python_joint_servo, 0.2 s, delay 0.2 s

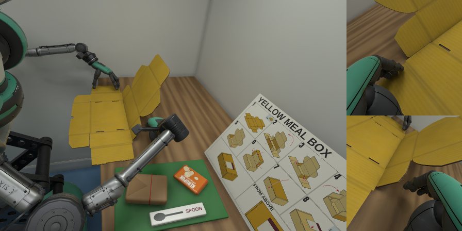R joints 52 38 -34 89 94 -82 -52, 517 -127 842, -8 20 -98, 12 97 19, 96, tips 15 -10 123, 21 100 126, 4 104 125, -12 104 122, -28 102 103. L joints -19 56 29 118 82 -61 -9, 425 353 817, -3 -25 -97, -95 31 -5, 96, tips 15 13 122, 21 -106 124, 4 -107 125, -12 -107 121, -28 -104 102. Torso joints 191. Base. Camera 319 -631 1350, 40 71 -58, 91 -40 13
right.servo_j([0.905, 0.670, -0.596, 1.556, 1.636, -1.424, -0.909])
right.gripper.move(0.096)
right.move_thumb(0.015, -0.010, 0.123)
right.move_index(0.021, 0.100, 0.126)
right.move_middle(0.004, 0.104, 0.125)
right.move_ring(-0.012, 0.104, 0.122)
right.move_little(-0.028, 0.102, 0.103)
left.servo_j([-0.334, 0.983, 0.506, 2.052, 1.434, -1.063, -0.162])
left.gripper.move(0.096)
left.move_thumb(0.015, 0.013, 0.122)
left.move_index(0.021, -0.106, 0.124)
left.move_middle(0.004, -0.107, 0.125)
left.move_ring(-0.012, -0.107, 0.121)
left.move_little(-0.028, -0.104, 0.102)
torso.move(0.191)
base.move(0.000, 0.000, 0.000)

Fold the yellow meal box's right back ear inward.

right.servo_j([0.877, 0.634, -0.604, 1.484, 1.720, -1.486, -0.811])
right.gripper.move(0.085)
right.move_thumb(0.015, -0.004, 0.124)
right.move_index(0.021, 0.099, 0.125)
right.move_middle(0.004, 0.098, 0.125)
right.move_ring(-0.012, 0.099, 0.122)
right.move_little(-0.028, 0.101, 0.104)
left.servo_j([-0.339, 0.959, 0.483, 2.033, 1.429, -1.037, -0.188])
left.gripper.move(0.089)
left.move_thumb(0.012, 0.007, 0.122)
left.move_middle(0.001, -0.102, 0.127)
left.move_ring(-0.013, -0.107, 0.122)
